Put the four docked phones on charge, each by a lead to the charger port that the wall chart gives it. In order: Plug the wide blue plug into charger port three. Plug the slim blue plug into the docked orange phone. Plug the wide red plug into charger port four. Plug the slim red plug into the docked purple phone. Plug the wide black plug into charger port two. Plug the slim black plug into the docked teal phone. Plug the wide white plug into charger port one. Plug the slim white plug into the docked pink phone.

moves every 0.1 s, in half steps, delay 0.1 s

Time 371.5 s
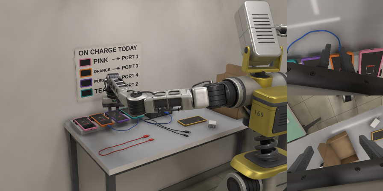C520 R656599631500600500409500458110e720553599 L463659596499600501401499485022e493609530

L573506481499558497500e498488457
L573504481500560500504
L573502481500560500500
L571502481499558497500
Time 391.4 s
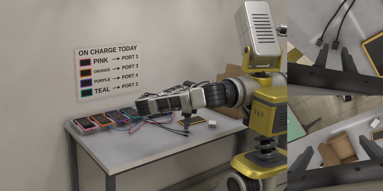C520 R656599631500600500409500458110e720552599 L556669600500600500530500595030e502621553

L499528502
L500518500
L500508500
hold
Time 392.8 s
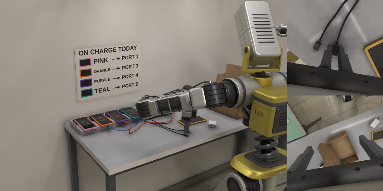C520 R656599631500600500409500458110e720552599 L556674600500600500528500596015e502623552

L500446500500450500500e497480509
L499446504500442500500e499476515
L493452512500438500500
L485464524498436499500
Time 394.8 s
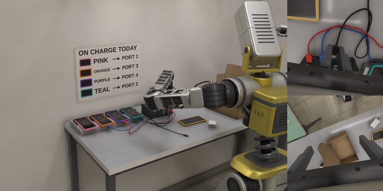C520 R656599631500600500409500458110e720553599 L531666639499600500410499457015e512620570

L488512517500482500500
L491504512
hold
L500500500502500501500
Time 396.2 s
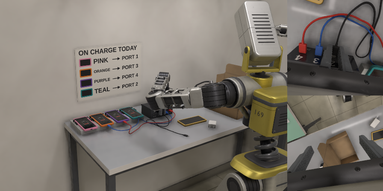C520 R656599631500600500409500458110e720553599 L527669644500600500416500446015e514620573

L488502515500500500500
L488502517
L491502514
L491502512
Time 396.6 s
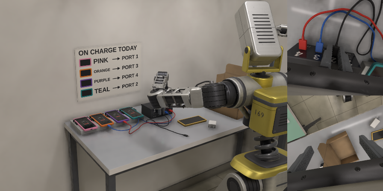C520 R656599631500600500409500458110e720553599 L526669645501600499416500446015e516619575

hold
hold
L497502503
L499502497
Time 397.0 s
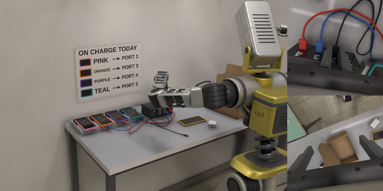C520 R656599631500600500409500458110e720553599 L526669645501600498416500446015e517619575

L501502496
hold
hold
L501502496498500499514
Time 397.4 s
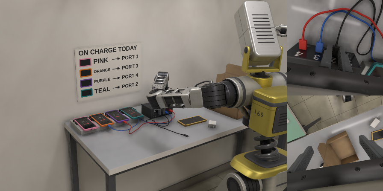C520 R656599631500600500409500458110e720553599 L526669645500600500416500446015e515620574

L501502496498500499508
L501498498
L501482498500506500500
L501468498500516500500
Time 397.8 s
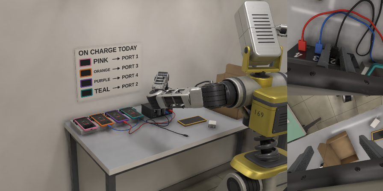C520 R656599631500600500409500458110e720553599 L526669645500600500416500445023e515620574

L502462494500534500500
L507462488500550500500
L513470477500560500500
L518480468500564500500e478488479
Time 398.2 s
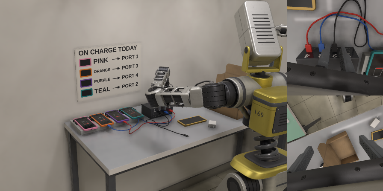C520 R656599631500600500409500458110e720553599 L527660643500600500404500472023e513617573

L521492459500564500500
L523496453500562500504
L525500449498562499500
L525500449498564499497
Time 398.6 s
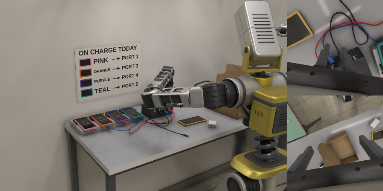C520 R656599631500600500409500458110e720553599 L531659633500600501402499520027e508616567

L525502449498564499500
L525502449500564500500
L525500449500564500500
L525500447498562499500
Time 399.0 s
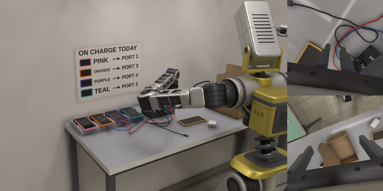C520 R656599631500600500409500458110e720553599 L537659622500600501423499564024e504617560

L525502449498562499500
L524502451498564499504
L524502451500564500500
L526502452500564500497e487492476
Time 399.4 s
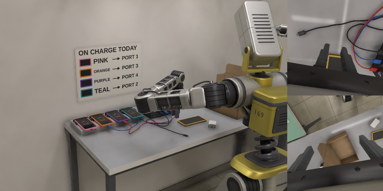C520 R656599631500600500409500458110e720553599 L542659613500600500456500590028e501617554

L526500452498564499500
L526500450498562499500
L525504447500562500500
L525504447500562500500
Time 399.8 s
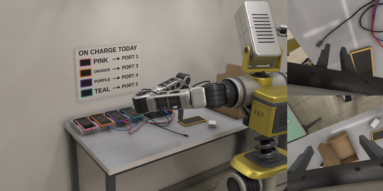C520 R656599631500600500409500458110e720552599 L548659600500600500509500600025e499616550

L524506451498560499500
L522512457498554499505
L515524471500536500500
L507532488500518500497
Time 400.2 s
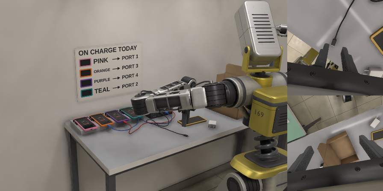C520 R656599631500600500409500458110e720552599 L553661590500600500549500587030e498616546

L503524497
hold
hold
hold
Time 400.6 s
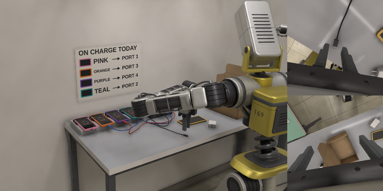C520 R656599631500600500409500458110e720552599 L553665589500600500553500585028e498618545

hold
hold
L497516501
L497532503
L499538502
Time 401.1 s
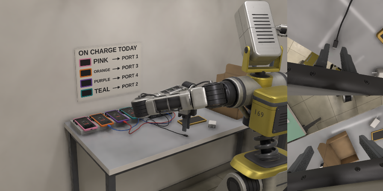C520 R656599631500600500409500458110e720552599 L553667590500600500553500585027e498619544

L501534503
L499526502
L500518500
L500508500
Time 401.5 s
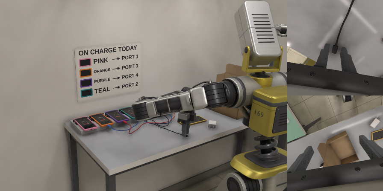C520 R656599631500600500409500458110e720552599 L553674590500600500553500585027e499622543

hold
hold
L501500498501500498473
hold
L500500500500500500500
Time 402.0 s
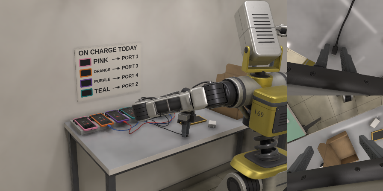C520 R656599631500600500409500458110e720552599 L553675590500600500553500585022e499622543

hold
hold
hold
L500482500500492500500
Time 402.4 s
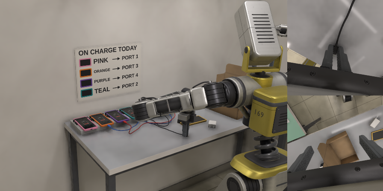C520 R656599631500600500409500458110e720552599 L553675590500600500553500585011e499622543

L500464500500482500500
L500446500500466500500
L498434499500450500500
L496430499500440500500
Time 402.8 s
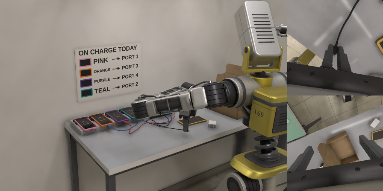C520 R656599631500600500409500458110e720552599 L553666590500600500536499593011e498620544

L493430502498436499500
L487438508498436499500e493468508
L476452513498436499500e491456501
L461472520500436500500e490462488
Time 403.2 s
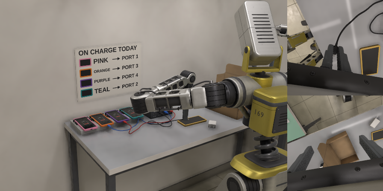C520 R656599631500600500409500458110e720552599 L551652591500600500489500599011e497614546

L448488526500436500500
L435502534500436500500
L426512539500436500500
L424516541499438502500
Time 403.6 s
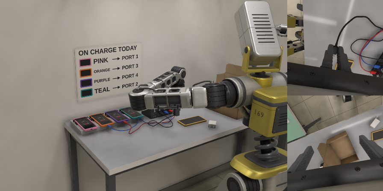C520 R656599631500600500409500458110e720552599 L539650597501600500443500582011e495609542

L424514541499438502500
L424516541502436501500
L422516540502436501500
L421514537499436502500
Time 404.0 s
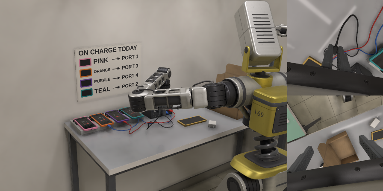C520 R656599631500600500409500458110e720552599 L522653606501600500411501547011e495610540

L423512538499438502500
L428516536502438501500
L439524533502436501500e505502517
L456532529499436502500e506502519
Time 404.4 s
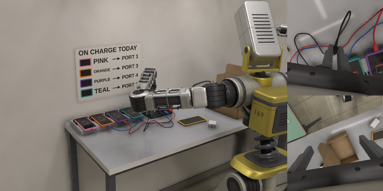C520 R656599631500600500409500458110e720553599 L506657614501600500400501500011e495611543

L472536526499438502500e508512518
L482538519502442501500e508518513
L488536515502450501500e507516511
L490526516500466500500
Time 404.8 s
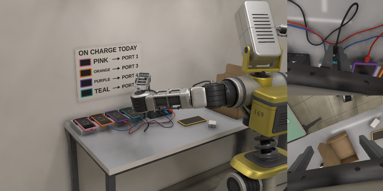C520 R656599631500600500409500458110e720552599 L500664619500600500408500460011e497613547

L489514517500482500500
L491504512
hold
hold
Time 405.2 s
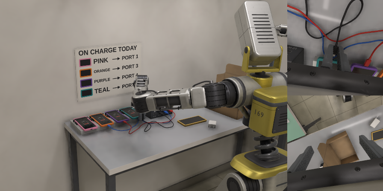C520 R656599631500600500409500458110e720553599 L498668622501600500416500445011e498614550

hold
L498504506
L496506511
L493504514
L491502514
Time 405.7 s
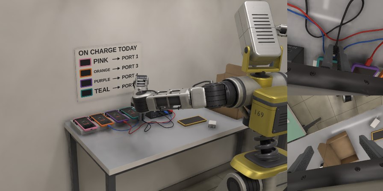C520 R656599631500600500409500458110e720553599 L497668623501600500416500445011e499615551

L491502514
L493502514
L489504517
L490504522
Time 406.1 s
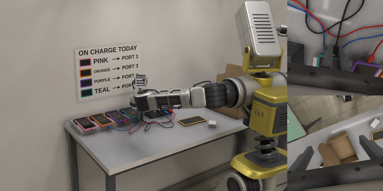C520 R656599631500600500409500458110e720552599 L496668625501600499416500445011e500615554

hold
hold
L495504515
hold
hold
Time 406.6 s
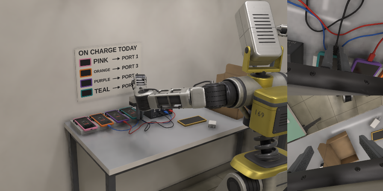C520 R656599631500600500409500458110e720553599 L495668626501600497416500445011e501614556

L499504508
L504504501
L504504499506500502500
hold
hold
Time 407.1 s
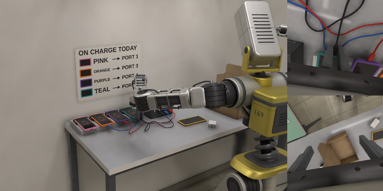C520 R656599631500600500409500458110e720553599 L495668626499600500416500445011e500615554

L504502501499500497514
L504502501499500497508
hold
hold
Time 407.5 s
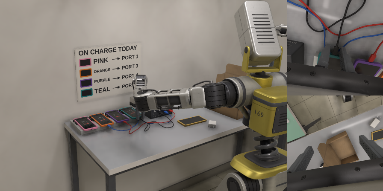C520 R656599631500600500409500458110e720553599 L496668626500600500417500445019e500615554

hold
L500488500500496500500
L501476498500486500500
L501476498500470500500
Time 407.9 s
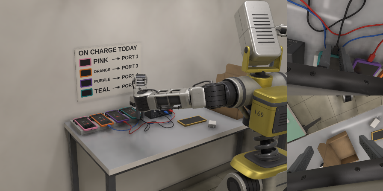C520 R656599631500600500409500458110e720553599 L496667626500600500418500443019e500614554

L501484496500454500500
L501486496500444500500
L501484496500440500500
L501484498500440500500e498494499
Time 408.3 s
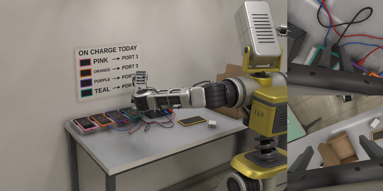C520 R656599631500600500409500458110e720553599 L496663625500600500443500418019e500614553

L501486498500440500500e497492501
L501486496500438500500e497494501
L501486496500438500504
L503484499500440500500
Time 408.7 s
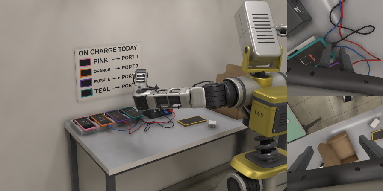C520 R656599631500600500409500458110e720553599 L496660625500600500486500401019e499613553

L503484499500440500500
L504484499500440500500
L504484501500440500500
L506486502500440500500
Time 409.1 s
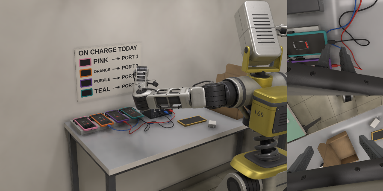C520 R656599631500600500409500458110e720553599 L497656624500600500525500403023e499613553

L506486502500440500506
L506484502500440500500e501494504
L503484503500444500500e501492504
L503486503500456500500
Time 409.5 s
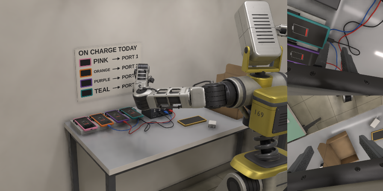C520 R656599631500600500409500458110e720553599 L498653625500600500569500428029e500612554

L503492503500470500500
L501496503500486500500
L500498500500496500504
hold
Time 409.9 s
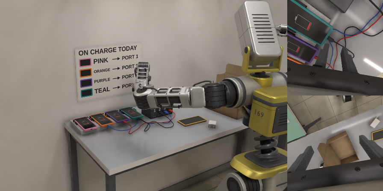C520 R656599631500600500409500458110e720552599 L498651625500600500582500442030e500612555

L500500500500500500497
hold
hold
hold
B502500493
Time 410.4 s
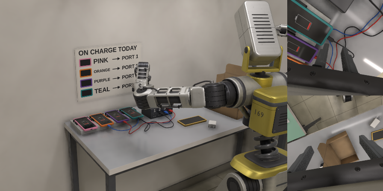C520 R656599631500600500409500458110e720552599 L498651625500600500582500442030e500612555

B505500479
B510500464
R502500501 L501500503 B514499452
R502500501 L501500503 B517499442
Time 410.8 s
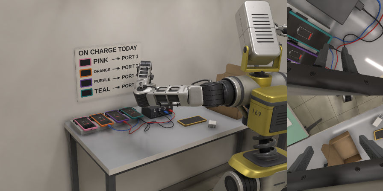C520 R660599631500600500407500464110e723552595 L503651634500600500578500438030e500612564

B520499434
L502500501 B521499429
B521498427
B520498428
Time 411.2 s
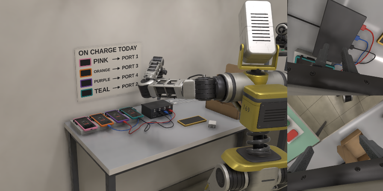C520 R674599630500600500402500480110e730553582 L519651660500600500567500426030e505612595

B519499433
B517499441
B514499451
B511500463
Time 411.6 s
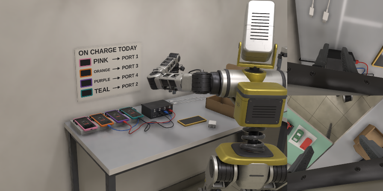C520 R691599625500600500400500503110e734553568 L547651689500600500548500412030e517612625

B507500478
L496500499 B502500492
R497500501 L496500499
hold
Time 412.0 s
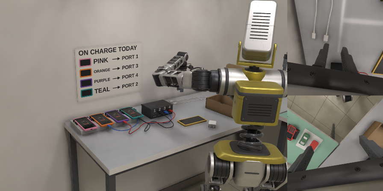C520 R696599623500600500401500510110e735553562 L558651698500600500541500409030e523612636

hold
hold
hold
L497502501
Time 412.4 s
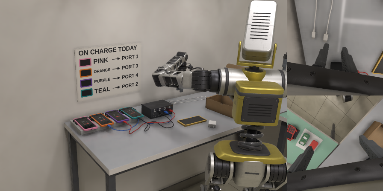C520 R696599623500600500401500510110e735552562 L557651697500600500541500409030e523612636

L490516511
L481530523
L479544529
L479552529
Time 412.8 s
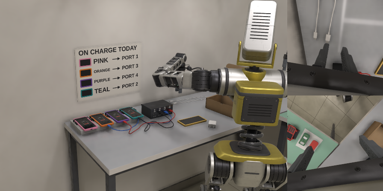C520 R696599623500600500401500510110e735552562 L555654700500600500541500409030e524612636

L487550519
L495538507
L500520500
hold
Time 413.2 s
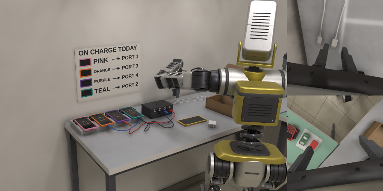C520 R696599623500600500401500510110e735552562 L552664704500600500541500409030e526616637

hold
L500500500
L500502500501500498500
L497516501503498491500
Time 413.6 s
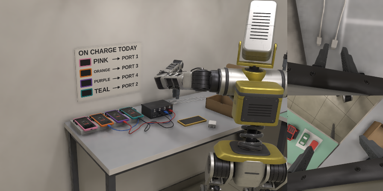C520 R696599623500600500401500510110e735552562 L552665704500600500541500409030e526616637

L497530503505498485500
L497538503505498485500
L501534503506500489500
L502526501504500495500
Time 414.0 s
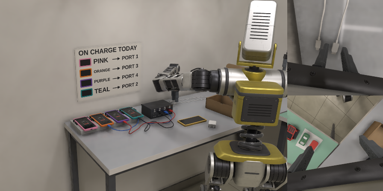C520 R696599623500600500401500510110e735552562 L552671704509600503542499409030e524619634

L502518501
L500510500
L500504500
hold
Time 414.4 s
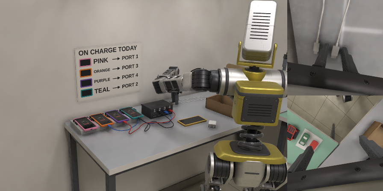C520 R696599623500600500401500510110e735552562 L552675704511599505542500409030e524621633

L500500500500500500470
hold
hold
hold
hold
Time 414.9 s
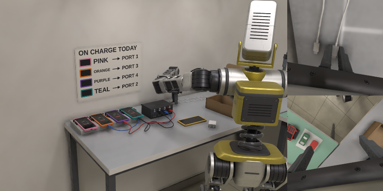C520 R696599623500600500401500510110e735552562 L552675704511599505542500409015e524621633

hold
L509500486
L518500473
L520498467
L520498467
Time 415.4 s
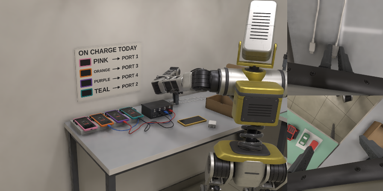C520 R696599623500600500401500510110e735552562 L554675702511599505542500409015e522622631

L520498467e483498488
L523500466e483496488
L523498466
L523500466
